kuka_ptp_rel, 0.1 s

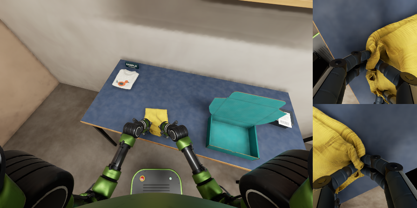R joints -24 -17 109 16 -48 157, 399 -54 19, 8 7 -99, -76 -64 -11, 0, tips 0 -17 144, 12 0 145, -12 -2 144. L joints -20 -16 108 16 -48 157, 419 68 19, 9 -6 -99, 79 -60 11, 1, tips 0 20 144, 12 2 146, -12 2 144. Torso joints 689. Base. Head 0 58. Camera 100 0 880, 53 0 -85, 0 -100 0

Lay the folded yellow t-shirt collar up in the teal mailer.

L: GRIP(0.0)
